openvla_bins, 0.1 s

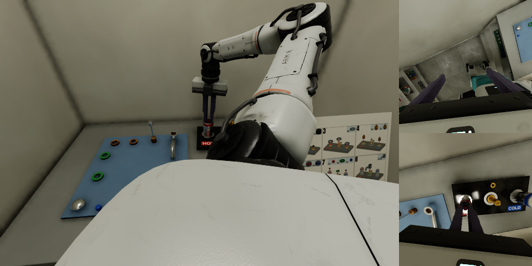R 39 -63 741, -1 80 60, 97 16 -20, 15. L -278 152 -183, 0 80 60, 18 -59 79, 128. Base. Head -79 37. Camera 1390, 0 -80 -60

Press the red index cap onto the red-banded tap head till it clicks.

128 128 128 128 128 128 67 128 128 128 128 128 128 255 128 128 128 128 128
